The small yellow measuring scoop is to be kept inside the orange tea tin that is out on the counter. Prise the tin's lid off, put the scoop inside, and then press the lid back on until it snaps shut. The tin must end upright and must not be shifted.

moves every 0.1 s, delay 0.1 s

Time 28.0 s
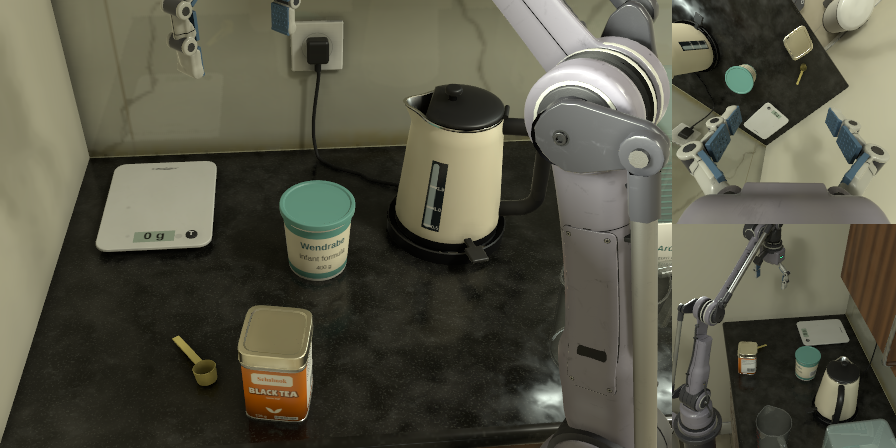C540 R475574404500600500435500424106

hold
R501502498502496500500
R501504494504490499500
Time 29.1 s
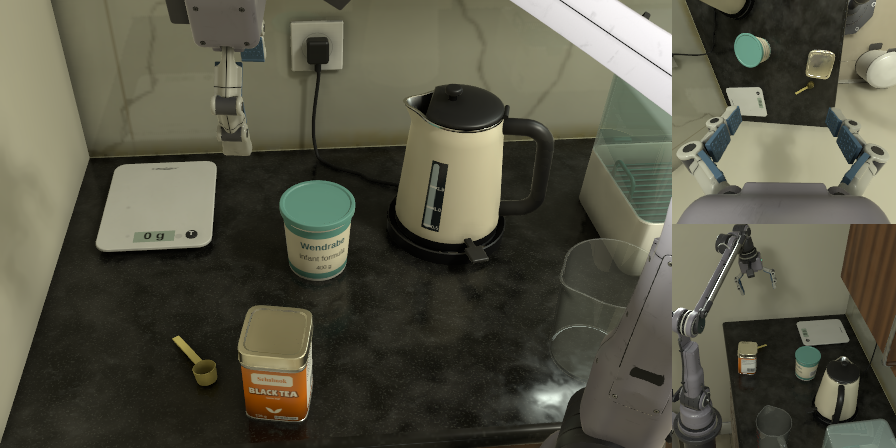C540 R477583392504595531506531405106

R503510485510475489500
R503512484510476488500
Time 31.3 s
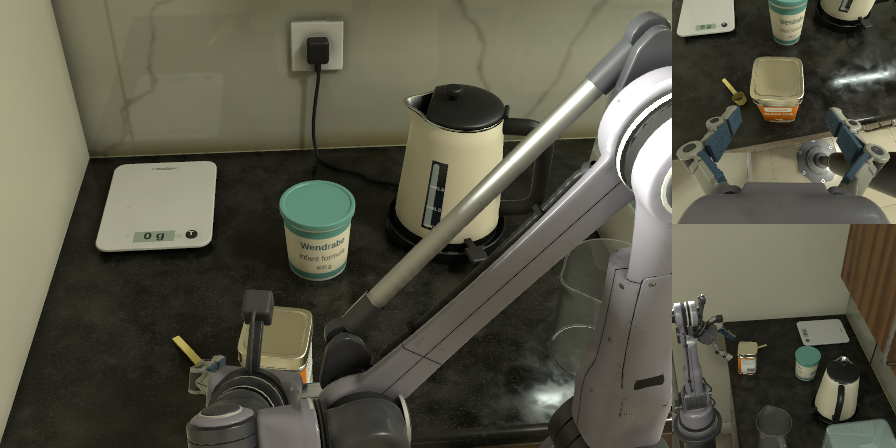C540 R481647369509562578599500488106

hold
hold
R497508506500499500500
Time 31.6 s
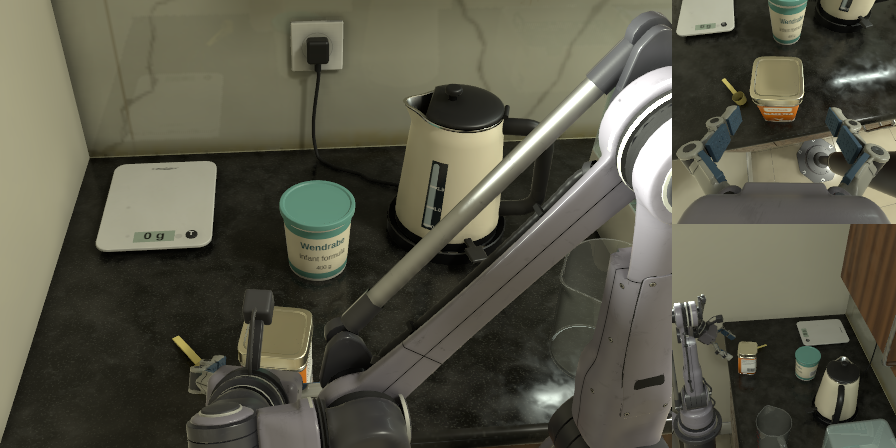C540 R481647369509562578599500488106

R495516512500499500494
R496518516500499500500
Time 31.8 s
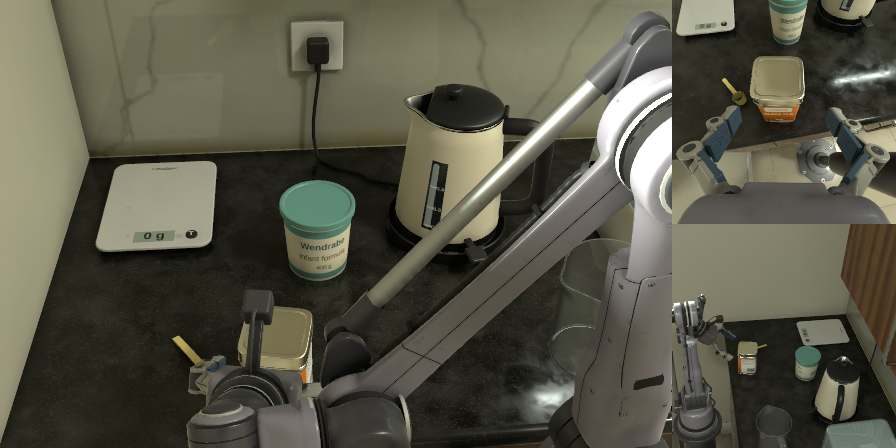C540 R481650371509562578599500489106

R498516517
R500512514
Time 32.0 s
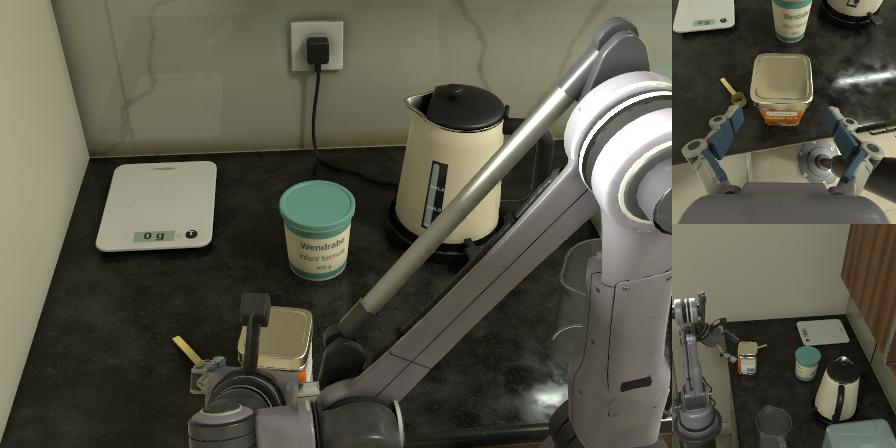C540 R480654375508562578599500489100

R501508509
R500504504
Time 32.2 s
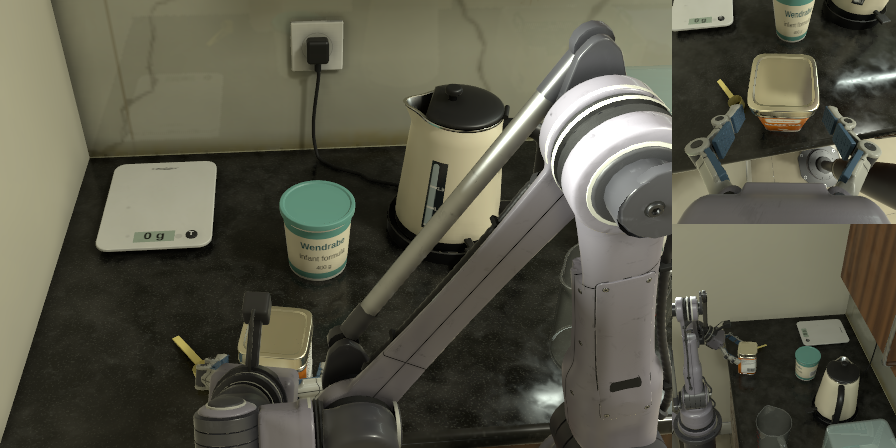C540 R480656377508562578599500490100

hold
hold
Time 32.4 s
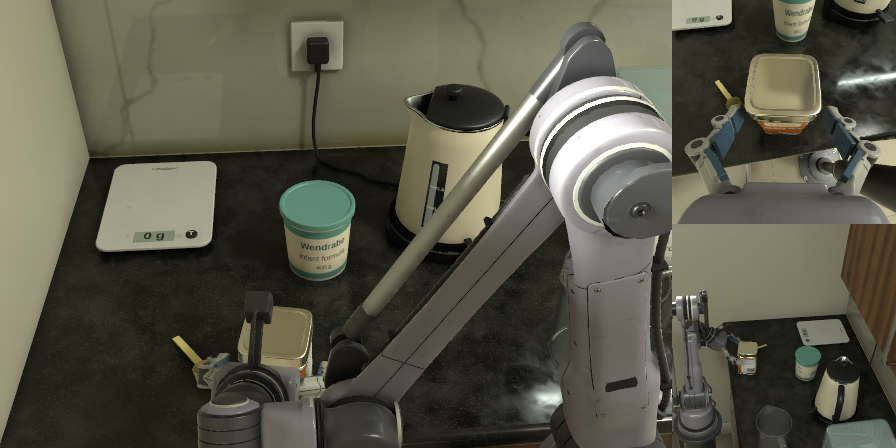C540 R480657378508562578599500490100

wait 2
R500500500500500500460
R500500500500500500460
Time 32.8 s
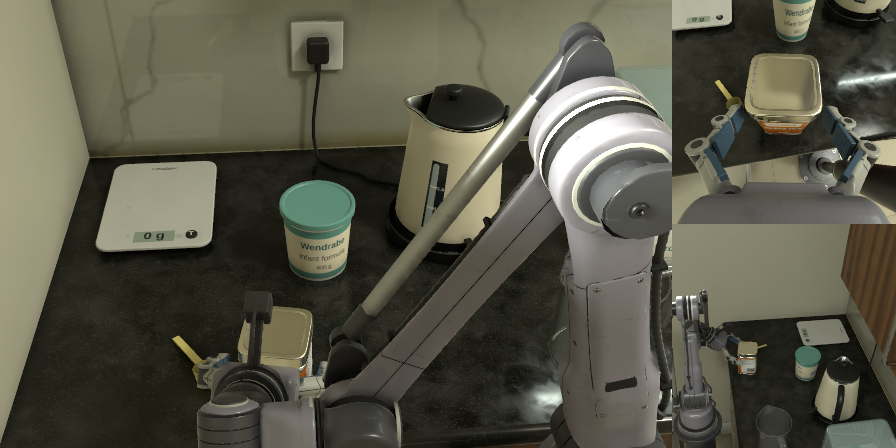C540 R480657378508562578599500490100

R500500500500500500460
R500500500500500500460
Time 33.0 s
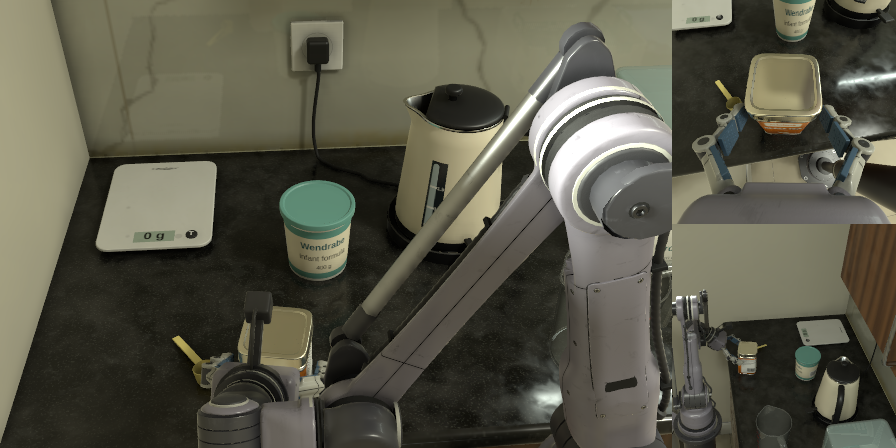C540 R480657378508562578599500490085

R501500501500500500490
R501500501500500500490
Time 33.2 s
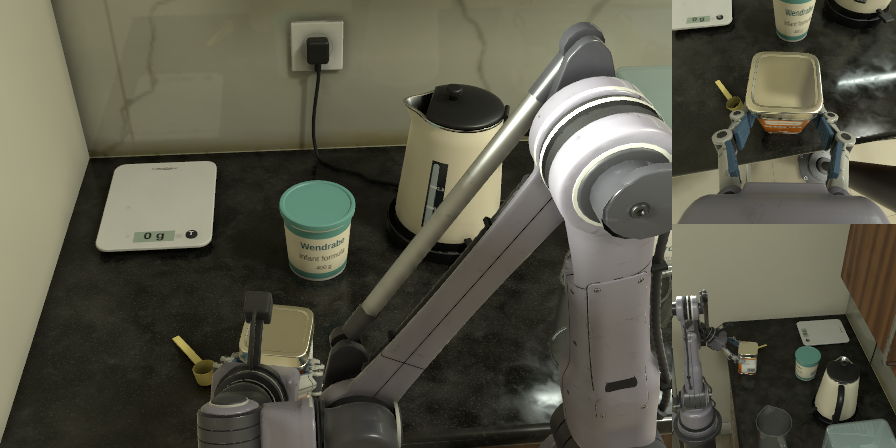C540 R480657378508562578599500490074

R500500500500500500490
R500501500
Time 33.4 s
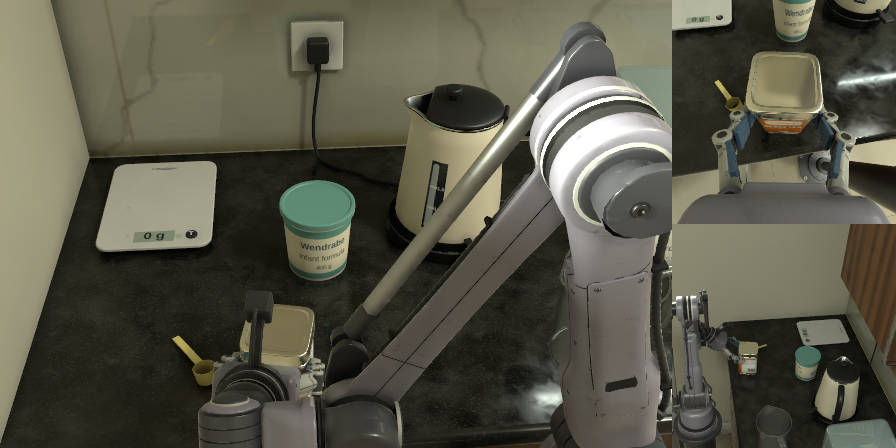C540 R480657379508562578599500490073

R500501500498500500500
R500500500494500501500
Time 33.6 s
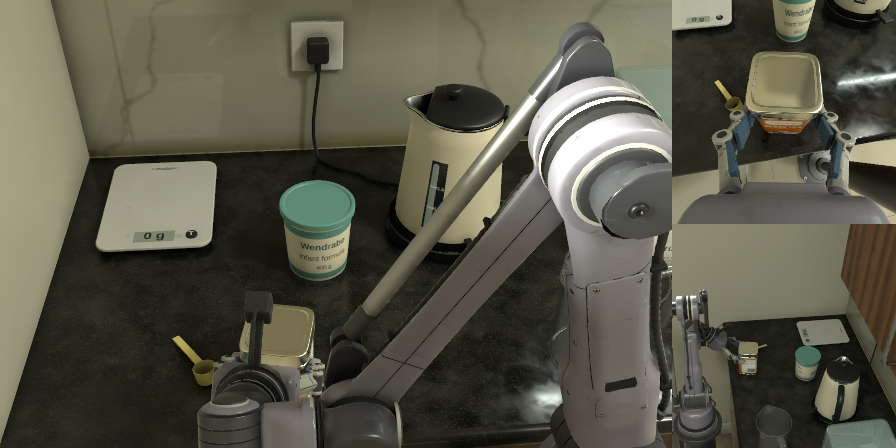C540 R480657378508562578599500490073

R500500500491500501500
R500500500490500501500
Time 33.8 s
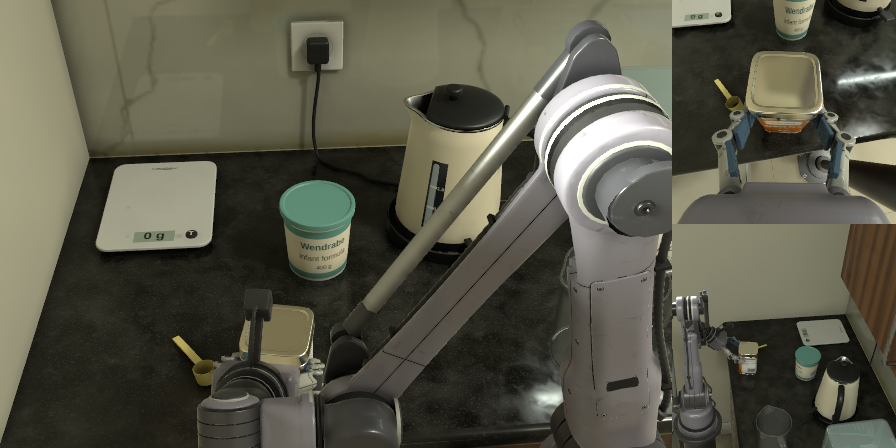C540 R480657378508564576599500490074

R500501500490500501500
R500500501491500501500
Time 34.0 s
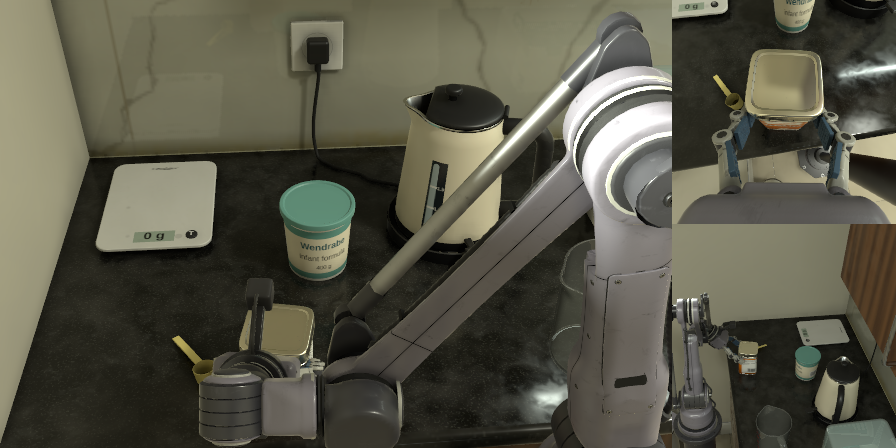C540 R480657379508571570599499490074

R500501501491500501500
R500501500491500501500
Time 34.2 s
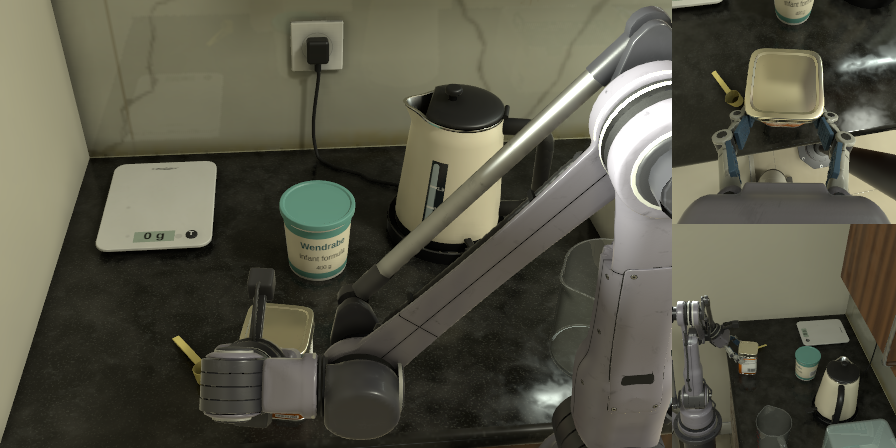C540 R480656379507576565599499490074

R500501500492500501500
hold
